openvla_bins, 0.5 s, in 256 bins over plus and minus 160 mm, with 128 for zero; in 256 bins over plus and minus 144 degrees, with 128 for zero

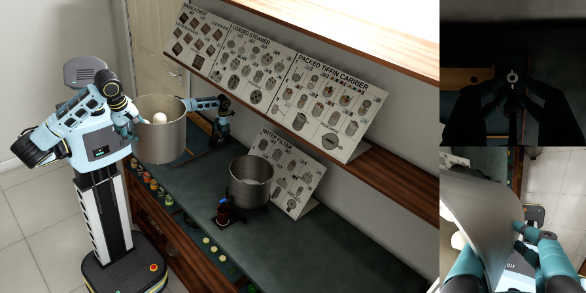R -289 -42 1178, 16 64 75, -71 61 -36, 0, tips 18 -7 129, 19 7 131, -19 8 131, -19 -5 130. L 11 -82 2107, -5 78 62, 62 51 -60, 18, tips 18 17 131, 19 -17 131, -19 -17 131, -19 17 131. Base. Camera 1317, 5 -78 -62

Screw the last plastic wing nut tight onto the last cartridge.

128 128 128 128 128 128 0 128 128 128 128 128 128 128 128 128 128 128 128 127 148 143 128 128 128 0 128 122 126 128 136 125 128 136 125 128 120 125 128 128 128
